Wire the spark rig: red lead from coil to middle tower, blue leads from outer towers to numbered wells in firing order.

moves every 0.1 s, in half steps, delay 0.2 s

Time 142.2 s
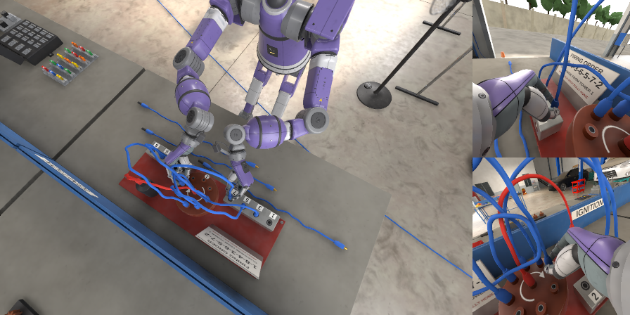C567 R448679302513571431402499480002t515535624i516560625m507545563r490543555e449658413 L491692293458574447425505566004t517467624i517442625m506455563r490457556e563669355

R500512500t503527488i505472486 L501510498t503471487i504529485
R500518500t504533483i507466481 L501520498t504464483i506535480
R500524500t504534483i507465481 L500526500t504463482i506536479
R501526498t504535482 L500532500i507536479
R501528498 L498530499e500504503
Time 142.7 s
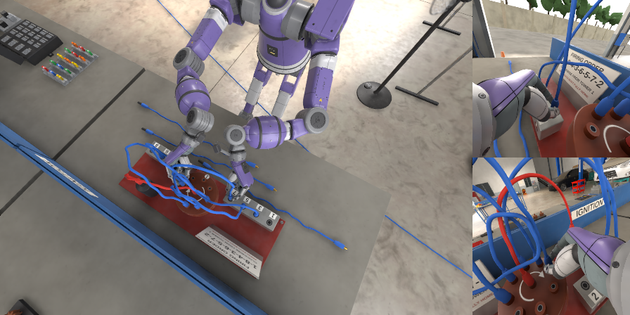C567 R448680302513571431402499480002t516535624i516560625m507545563r490543555e449658413 L491694293458573447425505566003t518467624i516442625m506455563r490457556e563670356

R501532498 L500536500
R500532497 L498536499
R500532497 L498536499t501463481
hold
hold
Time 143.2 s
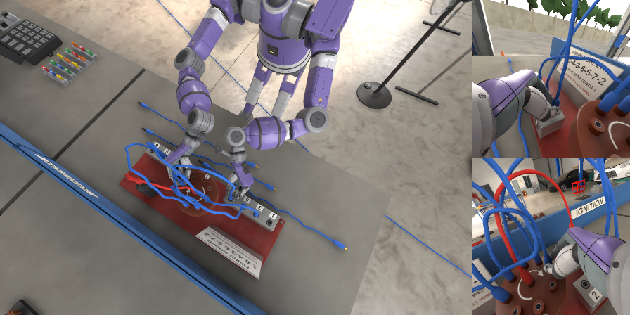C567 R448682302513570430402499480001t518536624i516560625m507545563r490543555e449659414 L491698293458573446425505566003t520467624i516443625m506455563r490457556e563670356

hold
R500524497
Rt502527488i505473487 Lt499471487i505528486
R501516498503500500500t500510497i501490497 L498512499503500500500t500490497i502510497
R500508500501500498500t500499500i500501500 L500506500501500498500t500501500i500499500
R500500500t500499500i500501500 L501498498500500500500t500501500i499499500
R500494500t500498500i500501500 L501494498t499501500i499499500
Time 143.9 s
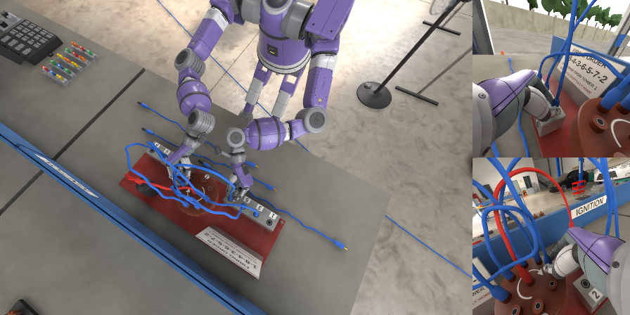C567 R448682303513570430402498480003t518535624i516561625m507545563r490543555e449660414 L491698293458573446425505565005t521468624i517441626m506455563r490457556e563671356

R500490500500500500500t499498500i500501500 L501492498t499502500i499498500
R500492503t500497500i500503500e492492504 L502494504t499504499i499494499m500500502r500501502
R499492524i500503500 L516492519t497504500i499494500m500499504r500501505
R501488548t500497500m500500501r500500501 L531488538t496502500m500501505r500503506
R519484579t499497500i499500500m500499505r500498505 L550484560m500502508r500502506e559506501
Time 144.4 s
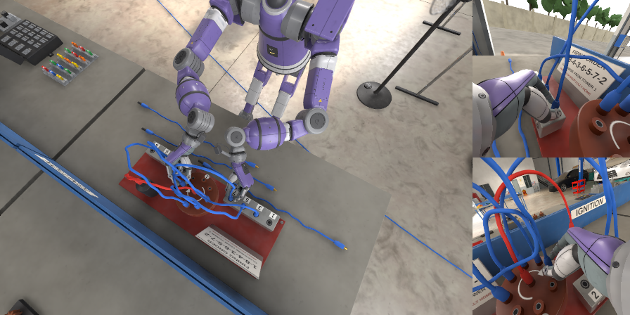C567 R448681304513570430402499480009t518531624i516565625m507545563r490543555e447659415 L492697294458573446425505565013t519472624i515436625m506454565r490458558e565671356

R537482598t498498500m500499506r500499505 L559482571t498499500m500503505r500501505e566504502
R552484611i499500500m500499508r500499505 L557484570m500501505e559506504
R556488612t498499500r500499506e466520549 L546486559501500498500r500500502e544504505
R544492605506496505500m500500505e471510543 L533490542502504491500t499500500
R525500596514492511500e469500539 L527494528503512482500m500499501
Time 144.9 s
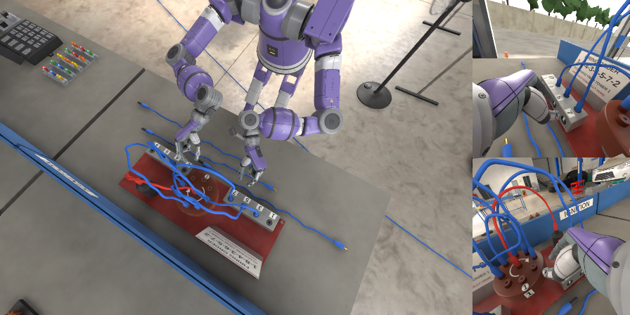C567 R457676328513570430402498480011t516528624i515566625m507543571r490541562e437665428 L505692310458573446425505566012t516473624i515434626m507457573r490460565e579672357

R486514579530486520500e463486540 L523502512506522465500
R452526561541480528500r500500501e457472541 L524508498510530450500
R427532548548476533500e456462542 L523512490513538442500
R418538543551474535500e460460540 L521518488513540440500
R412538544551472538500e465460536 L522516487512542437500
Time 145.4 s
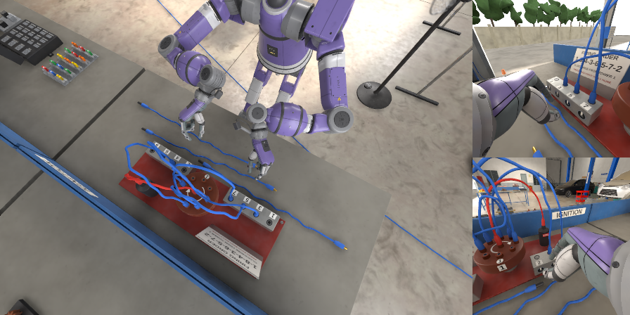C567 R452681348506587451407487466012t515528624i515566625m507543573r490540566e428660438 L512693313474587457445523580013t515473624i515434626m507456574r490460566e585666355

R415540544551472538500e472466531 L521518488512542437500
R416540542551474538500e478472526 L521518488514542438500
R416540542551474538500e483474522 L521518488512542437500
R418542543551474538500 L521520488512542437500
R418544543551474538500 L520520490512542437500
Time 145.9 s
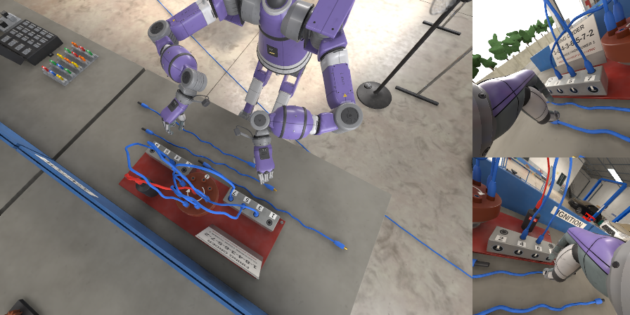C567 R429691361481598494424481437012t515528624i515566625m507543573r490540566e421652446 L519698310513594469494532595013t515473624i515434626m507456574r490460566e588658351

R419544542550474537500 L520520490514540438500
R418546543550474537500 L522522491512540437500
R418546546550474537500e492492517 L522524491512542437500
R422544544548474536500e494492515 L522522491513540440500
R450526527531482526500 L514514495509526462500
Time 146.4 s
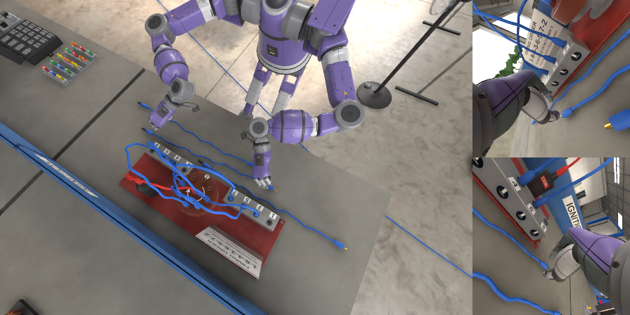C567 R407702374448581527446494416012t515528624i515566625m507543573r490540566e418650451 L526703307551579466542511590013t515473624i515434626m507456574r490460566e586654350

R482510511
hold
hold
hold
hold
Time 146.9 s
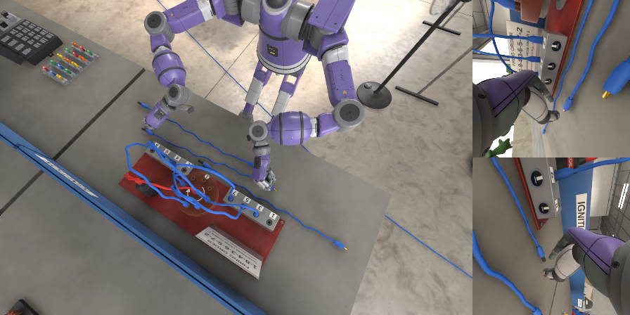C567 R400705378438571533453500412012t515528624i515566625m507543573r490540566e418649452 L528705307560571462553500585013t515473624i515434626m507456574r490460566e586653349

hold
hold
L499500502
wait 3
R492510487 L501508498
R483518472 L501518498501498498500
R480522467 L501524498501496498500
R481520468500498500500 L498522499
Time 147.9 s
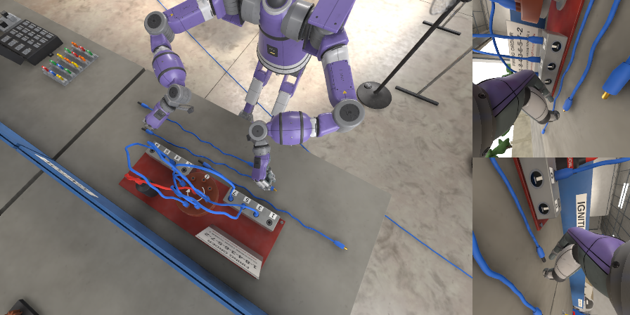C567 R399706376438571533453500412012t515528624i515566625m507543573r490540566e419650450 L528705307560571463553500585013t515473624i515434626m507456574r490460566e585653350

R486522479 L500522500
R491524488 L500524500e494506501
R498524496 L500524500500498500500e494504501
R501520498 L500518500
R500512500 L500512500
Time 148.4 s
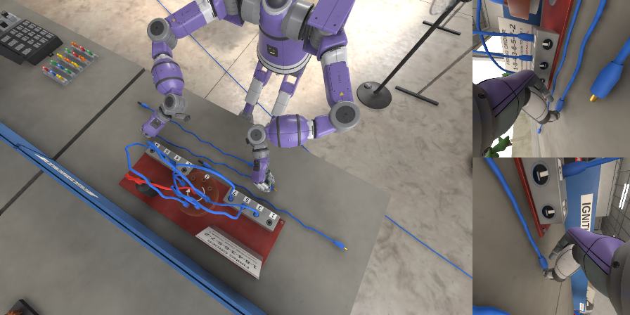C567 R395712370437571533454500411012t515528624i515566625m507543573r490540566e421653446 L528711307561570464551500586013t515473624i515434626m507456574r490460566e584655350

hold
hold
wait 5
Rt500504500i501495500 Lt500495500i501506500
L500502500
Rt500504500i501495500 Lt500495500i501506500
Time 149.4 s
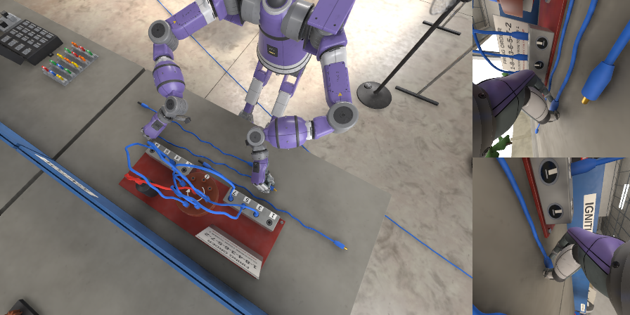C567 R395714370437571533454500411012t515528624i515566625m507543573r490540566e421654446 L528713307561571464551500586013t515472624i515434626m507456574r490460566e583656350

Rt500503500i500495500 Lt500495500i500506500
Rt500503500i500495500 Lt500499499i500503499
Rt500501500i500497499 Lt501493498i501509497m500500499r500500499
R499500502t501509497i502491496m500500499r500500498 Lt502486495i503515494m500500497r500500497
Rt502516495i503485494m500500497r500500497 Lt502481493i503518493
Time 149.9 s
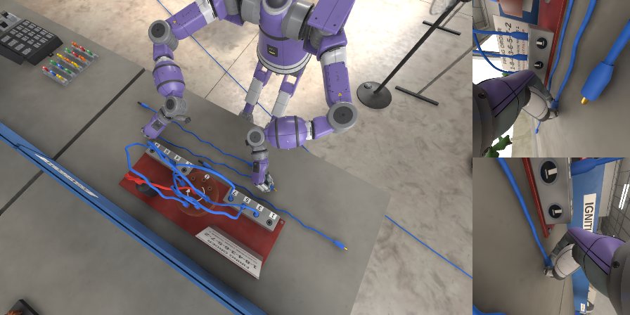C567 R395714370437571533454500411005t515531624i515560626m507543574r490540566e421654446 L528714307561571464551500586005t515468625i515440626m507456574r490460566e583656350

Rt502518494i503483494 Li503517493m500500497r500500497
Rt501518494m500500497r500500497 Lt502482494m500500497r500500497
Rm500500497r500500497 Li503518493m500500497
Ri502483493m500500497 Lm500500497r500499497
Rt502517494m500500497r500500497
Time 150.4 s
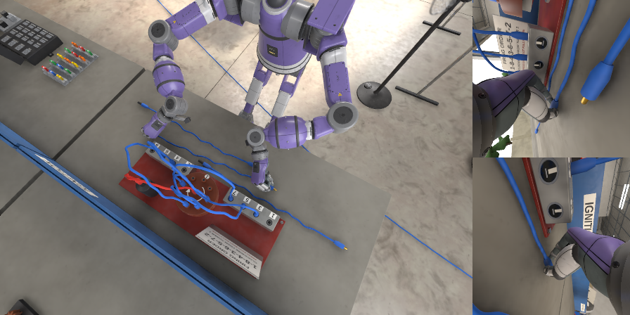C567 R395714371437571533454500411003t515533624i516558625m507543570r490540562e421654446 L528714307561571464551500586003t515467624i516441625m507456569r490460561e583656350

Lm500500497r500499497
Rm500500497r500501497
hold
Lm500500497r500499499
R503482502498500496500t503522492i504478491m500501498r500501499 L499482502502500504500t502477491i504522490
R511448508494502491500t503524491i504477490 L496450502504500511500t503476491i505523490m500499498r500499499
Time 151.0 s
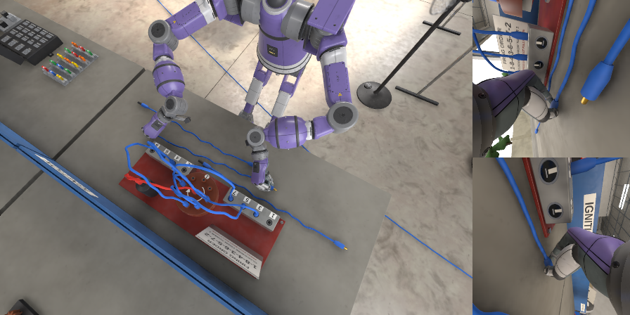C567 R395714371437571533454500411003t515533624i516558625m507544565r490541557e421654446 L528714307561571464551500586004t515467624i516441625m507456565r490458557e583656350

R518422513490504487500m500501498r500501499e478460529 L495422504505498516500i504524489r500499499
R521416516488504483500r499501499e479456532 L494416505506496519500t504476491
R522416514487504480500 L491416506509496522500
R523422512484506478500t506523491i501477489 L488422509511496526500
R531430508480508473500 L486432515513494530500e521470498
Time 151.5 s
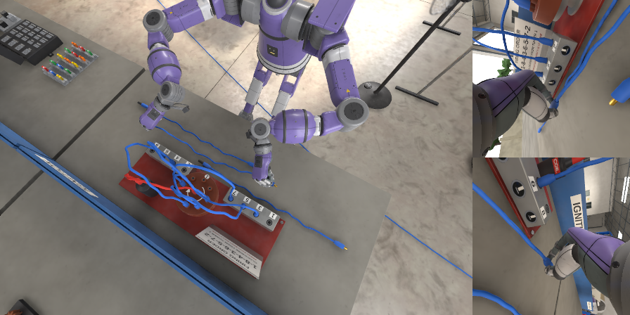C567 R400697373447580527452498413002t513534624i520558626m507545563r489543556e417645453 L526697308551580469549502587004t514467624i516442625m507455563r490457556e589649349

R541436505475510466500 L480436520516494539500
R547448500470510460500 L475448526520492547500
R553456499465512454500 L472456531521490556500
R557464497463512450500e493494540 L471464536521490558500
R558466496461512449500e495496541 L471466536523490560500
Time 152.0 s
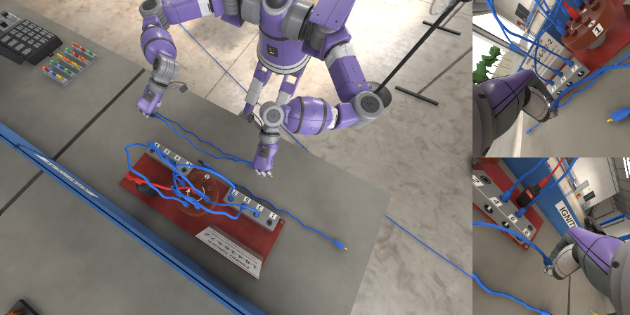C567 R412682374476597509443493418003t515533624i516558625m507545563r489543556e414642462 L520682314520597485542505591004t514467624i516442625m507455563r490457556e596645350

R561466495461512449500e495500544 L471466536525490561500
R561468495459512447500 L470468537525490561500
R561468495459512447500 L469470539523490562500t505475490
R560470497461512449500 L470470537523492562500e548504526
R561472495461514449500 L470472537525492561500
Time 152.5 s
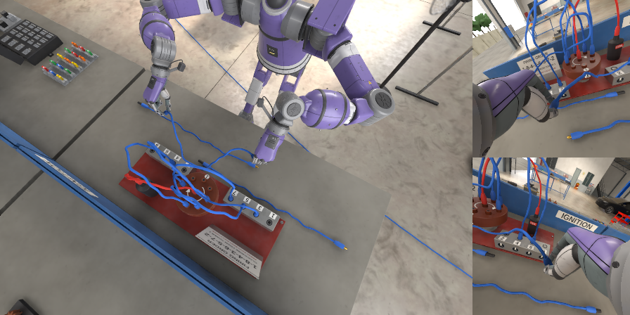C567 R429674371519595474432494427003t517533624i516558625m507545563r489543556e413642473 L510674324468595505531505595004t514467624i516442625m507455563r490457556e607647355

R564474495459514447500 L470472537525490561500
R550480497468510459500 L474480531519492549500
R526490499484504478500 L486490515
L495498504502500507500
hold
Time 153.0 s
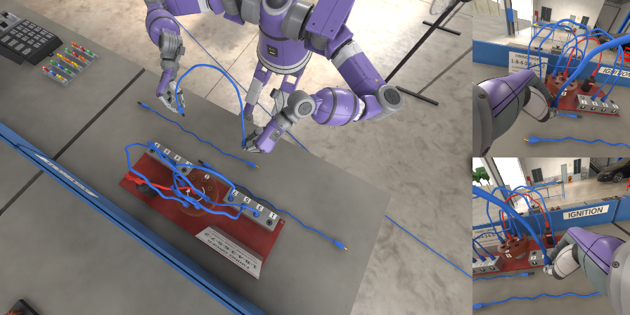C567 R443667369546571447424501435003t517533624i516558625m507545563r489543556e414645481 L502667333431571516523500597004t515466624i516442625m507455563r490457556e615649360

hold
hold
hold
hold
hold
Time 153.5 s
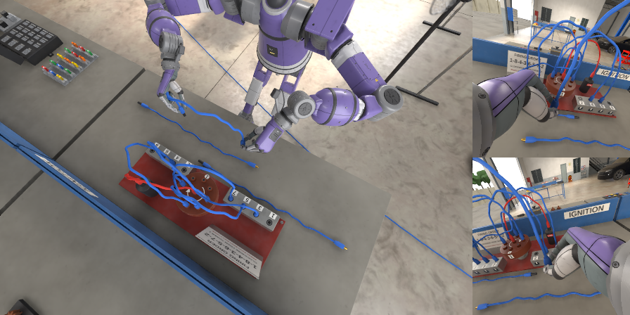C567 R443667369547571447424501435003t517533624i516558625m507545563r489543556e414645481 L502667333431571517524500597003t515466624i516441625m507455563r490457556e615649360

Rt501524490 B498504500
B496512500
R503498500 B494521500
B492528499
B491529499
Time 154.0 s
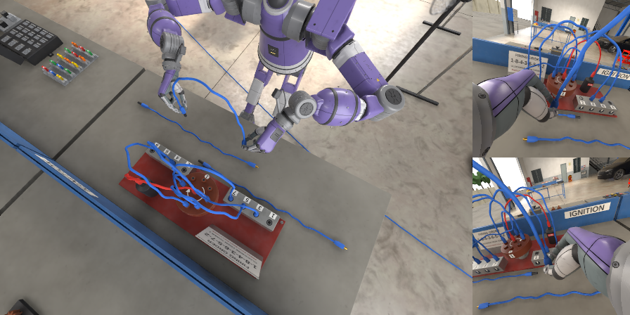C567 R446667368547571447424501435003t516533624i516558625m507545563r489543556e419645480 L506667332432571516524500597003t515466624i516441625m507455563r490457556e619649358

B491528500
B493521500
B496512500
L497500500
hold
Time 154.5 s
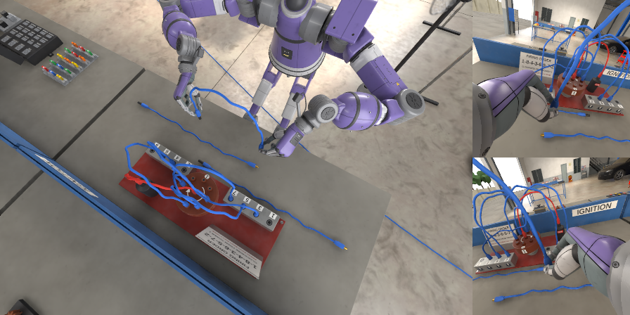C567 R460667365546571447424501435003t516533624i516558625m507545563r489543556e431645477 L519667329431571517524500597003t515466624i516441625m507455563r490457556e631649355

hold
hold
hold
hold
hold
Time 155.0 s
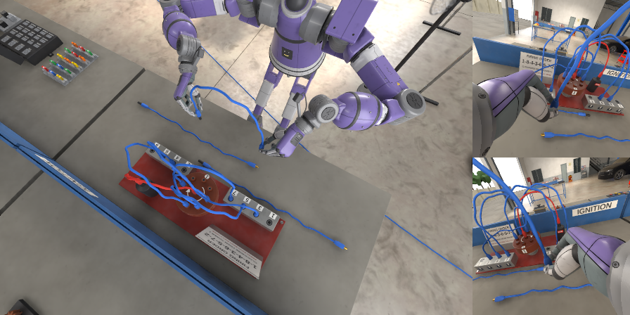C567 R459667365546571447424501435003t516533624i516558625m507545563r489543556e431645477 L519667329431571517524500597003t515466624i516441625m507455563r490457556e631649356

R495500504t500523491 L493502500500498500500
R471500518 L457506501500484500500
R441500536 L416512499500466500500
R423502547 L387514501502456501500
R421502549 L383514500502454501500e338548466
